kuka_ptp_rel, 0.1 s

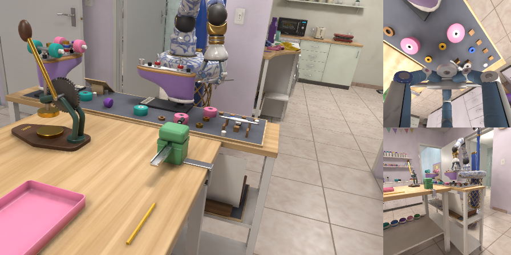R joints -35 39 -3 90 9 46 -80, 511 306 951, 6 13 -99, -28 96 10, 21, tips 0 -20 131, 16 9 132, -15 8 131. Torso joints 571. Base. Camera 1644 563 1246, -88 -26 -39, -32 94 10

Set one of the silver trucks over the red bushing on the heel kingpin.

PTP_REL {A1 5.34, A2 -3.30, A3 3.65, A4 3.51, A5 1.64, A6 0.20, A7 -10.15}
GRIP(6.2)
